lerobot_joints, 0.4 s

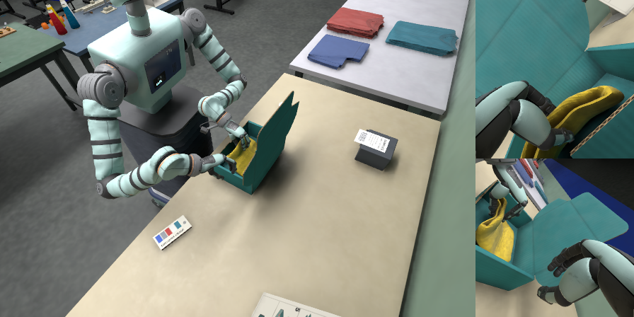R joints 21 38 6 121 92 -86 -7, 488 -228 936, 37 16 -91, 49 80 35, 26, tips 13 20 104, 18 59 105, 4 59 105. L joints 47 14 -61 112 22 -114 106, 456 -45 852, 37 -4 -93, -92 9 -37, 12, tips 13 -16 105, 17 -41 105, 3 -41 105. Torso joints 217. Base. Camera 749 -586 1579, -32 52 -79, 88 47 -4
{"right_j1.pos": 21.2, "right_j2.pos": 38.4, "right_j3.pos": 6.0, "right_j4.pos": 121.0, "right_j5.pos": 91.6, "right_j6.pos": -85.6, "right_j7.pos": -7.1, "right_grip.pos": 32, "right_thumb_x.pos": 12.5, "right_thumb_y.pos": 20.4, "right_thumb_z.pos": 104.3, "right_index_x.pos": 17.8, "right_index_y.pos": 58.6, "right_index_z.pos": 105.1, "right_middle_x.pos": 3.7, "right_middle_y.pos": 59.1, "right_middle_z.pos": 105.1, "left_j1.pos": 46.6, "left_j2.pos": 14.4, "left_j3.pos": -61.4, "left_j4.pos": 112.5, "left_j5.pos": 21.7, "left_j6.pos": -114.2, "left_j7.pos": 106.3, "left_grip.pos": 15, "left_thumb_x.pos": 13.0, "left_thumb_y.pos": -16.3, "left_thumb_z.pos": 104.7, "left_index_x.pos": 17.4, "left_index_y.pos": -41.4, "left_index_z.pos": 105.3, "left_middle_x.pos": 2.8, "left_middle_y.pos": -40.5, "left_middle_z.pos": 105.4, "t1.pos": 217.4, "forward.pos": 0.0, "left.pos": 0.0, "turn_left.pos": 0.0}

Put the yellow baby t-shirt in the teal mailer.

{"right_j1.pos": 21.2, "right_j2.pos": 38.4, "right_j3.pos": 6.0, "right_j4.pos": 121.0, "right_j5.pos": 91.6, "right_j6.pos": -85.6, "right_j7.pos": -7.1, "right_grip.pos": 32, "right_thumb_x.pos": 12.7, "right_thumb_y.pos": 20.4, "right_thumb_z.pos": 104.4, "right_index_x.pos": 17.8, "right_index_y.pos": 58.6, "right_index_z.pos": 105.1, "right_middle_x.pos": 3.7, "right_middle_y.pos": 58.9, "right_middle_z.pos": 105.1, "left_j1.pos": 46.6, "left_j2.pos": 14.3, "left_j3.pos": -61.4, "left_j4.pos": 112.5, "left_j5.pos": 21.7, "left_j6.pos": -114.2, "left_j7.pos": 106.2, "left_grip.pos": 22, "left_thumb_x.pos": 12.9, "left_thumb_y.pos": -12.8, "left_thumb_z.pos": 104.0, "left_index_x.pos": 17.7, "left_index_y.pos": -44.2, "left_index_z.pos": 105.5, "left_middle_x.pos": 3.8, "left_middle_y.pos": -44.1, "left_middle_z.pos": 104.8, "t1.pos": 217.4, "forward.pos": 0.0, "left.pos": 0.1, "turn_left.pos": 0.0}
